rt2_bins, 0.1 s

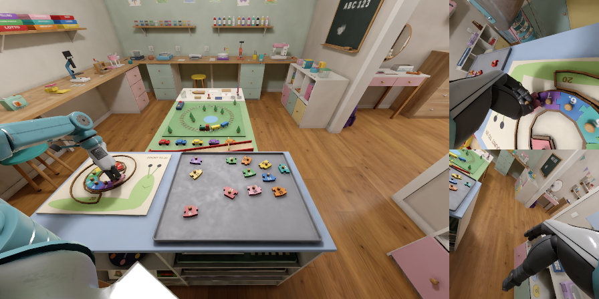R 311 -481 352, 0 0 -100, 100 0 0, 96, tips 15 -12 123, 21 106 124, 4 106 125. L 297 625 55, 7 16 -99, 11 98 16, 4, tips 16 -36 124, 24 -55 125, 7 -54 125. Base. Head 29 41. Camera 176 42 529, 66 37 -65, 49 -87 0

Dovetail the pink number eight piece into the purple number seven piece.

0 128 128 128 128 128 128 0 128 128 128 128 128 128 128 128 128 128 128 126 128 128 128 254 128 128 128 128 128 128 128 128 128 128 128 128 128 128
